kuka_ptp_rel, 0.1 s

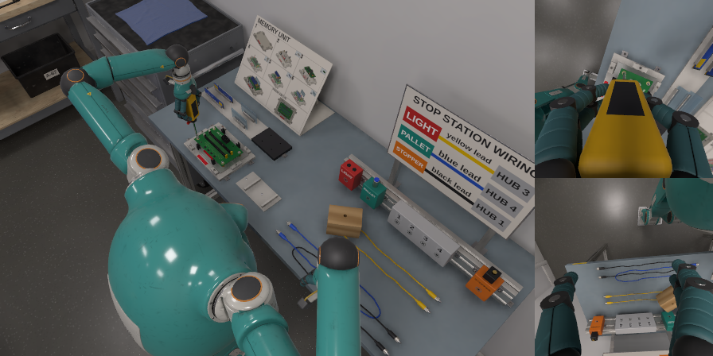R joints 94 126 -45 143 138 -100 -42, 170 -330 292, 1 0 -100, 0 100 0, 126, tips 0 -75 146, 12 74 147, -12 74 147. L joints 86 120 -82 114 -72 83 34, 293 507 175, -1 0 -100, 92 38 -1, 35, tips 0 27 145, 12 -26 146, -12 -25 146. Torso joints 483. Base. Camera -109 -533 1206, 34 50 -80, 79 -61 -4

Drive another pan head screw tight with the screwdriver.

L: PTP_REL {A1 -0.02, A2 0.05, A3 -0.02, A4 0.06, A5 -0.01, A6 -0.04, A7 0.00}
L: GRIP(20.5)
